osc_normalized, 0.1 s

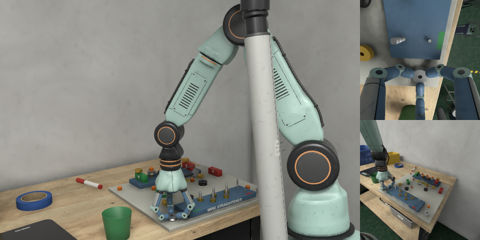R 286 213 18, 0 0 -100, -89 46 0, 25, tips 0 -21 131, 18 10 132, -17 10 131. Base. Camera -599 803 509, 80 -57 -19, -58 -81 -2

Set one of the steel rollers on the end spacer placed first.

[0.000, 0.000, 0.013, 0.000, 0.000, 0.000, 0.85, 0.000, 0.000, 0.000, 0.000, 0.000, 0.000, 0.000, 0.000, 0.000, 0.000, 0.000, 0.000]
